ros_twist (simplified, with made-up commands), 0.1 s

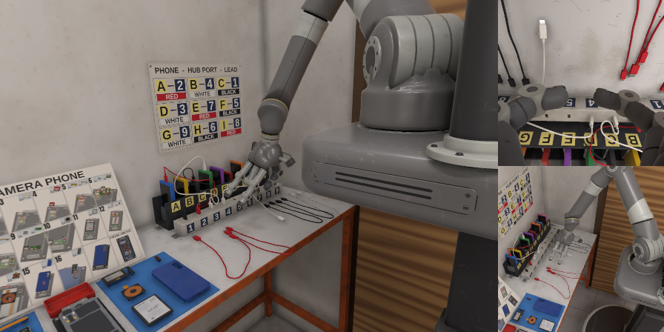R 545 -176 909, 22 0 -98, 2 100 1, 27, tips 0 -26 158, 30 123 158, 0 24 160, -30 125 157. Base. Camera -108 535 1267, 68 -68 -27, -72 -70 -4

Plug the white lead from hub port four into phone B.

twist: {linear: {x: -0.127, y: -0.030, z: 0.032}, angular: {x: 0.00, y: 0.52, z: 0.05}}
gripper: {position: 0.027}
thumb: {thumb_x: 0.000, thumb_y: 0.000, thumb_z: 0.000}
index: {index_x: 0.000, index_y: 0.000, index_z: 0.000}
middle: {middle_x: 0.000, middle_y: 0.000, middle_z: 0.000}
ring: {ring_x: 0.000, ring_y: 0.000, ring_z: 0.000}
cmd_vel: {linear: {x: 0.000, y: 0.000}, angular: {z: 0.00}}
